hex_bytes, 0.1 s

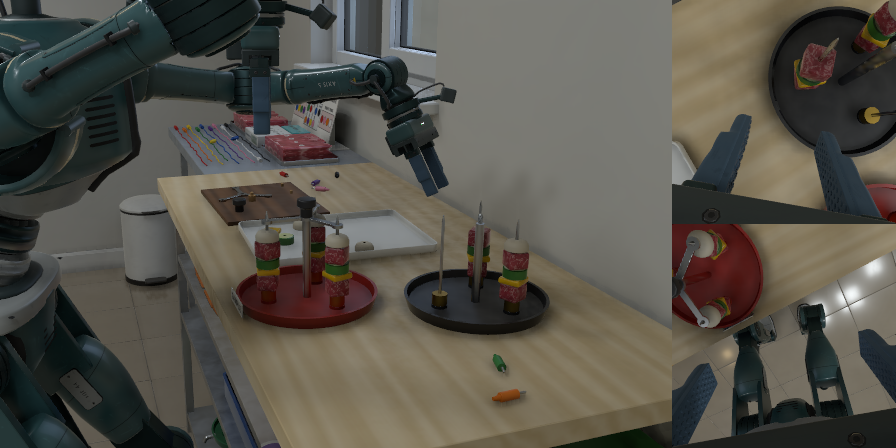R -98 166 1013, 0 100 0, 7 0 -100, 110. L 176 326 1278, 43 88 -20, -43 0 -90, 50. Base. Camera 499, 0 30 95, 100 0 0

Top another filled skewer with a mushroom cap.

8008008008008008000006C97827B580D7F57F78B1800800800
